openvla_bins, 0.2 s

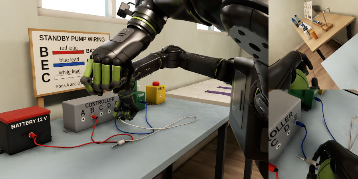R -67 133 946, -43 89 15, 60 17 78, 3, tips 18 33 106, 18 58 108, 6 44 66, -10 42 60, -21 41 53. L -52 14 447, -9 95 29, 77 -12 63, 12, tips 17 -27 106, 18 -66 108, 7 -43 74, -10 -40 66, -21 -39 59. Base. Camera 352, 0 -98 -19

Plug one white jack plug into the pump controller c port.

119 126 136 128 128 128 0 128 128 128 128 128 128 128 128 128 128 128 128 128 128 128 128 128 128 128 128 128 33 128 128 128 128 128 128 128 128 128 128 128 128 128 128 128 128 128 128
